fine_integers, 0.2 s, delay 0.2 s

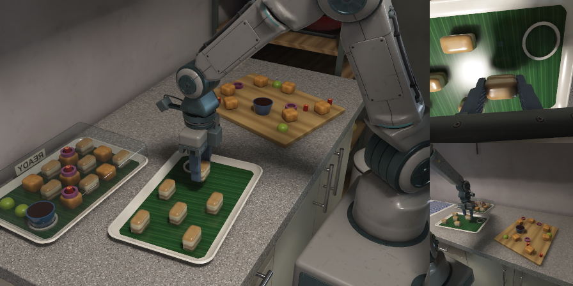R 442 141 57, 0 -1 -100, 20 -98 1, 43. Camera -81 850 682, 48 -70 -53, -82 -57 0
44197,14123,5735,31120,3114,-39,4271

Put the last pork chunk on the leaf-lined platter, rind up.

44605,14421,2550,31184,3120,50,4100
